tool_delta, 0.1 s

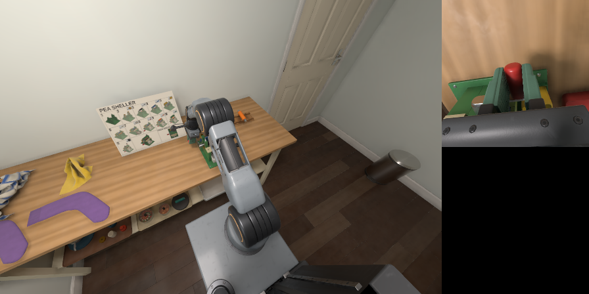R -176 654 584, -19 98 -9, -45 0 90, 21. Base. Camera 756, 0 78 63, 100 0 0

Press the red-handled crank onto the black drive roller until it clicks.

R499500500500500500520
